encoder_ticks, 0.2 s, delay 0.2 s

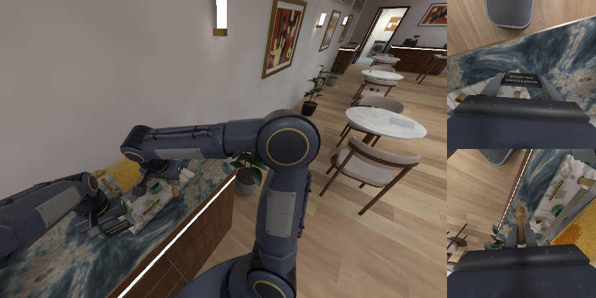R joints -32 22 8 94 -34 78 88, 426 -65 253, 20 -17 -97, 63 78 0, 14. L joints -54 29 -50 105 2 59 7, 422 150 152, 0 0 -100, 0 100 0, 79. Torso joints 583. Base. Camera 45 -46 687, 65 -40 -65, -53 -85 0
1683,2296,2141,3117,1660,2931,3054,14,1433,2373,1481,3239,2067,2714,2122,79,583,0,0,2048

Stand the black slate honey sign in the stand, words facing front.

1683,2295,2141,3118,1660,2931,3054,0,1432,2372,1480,3240,2066,2714,2124,69,583,49,-57,2116
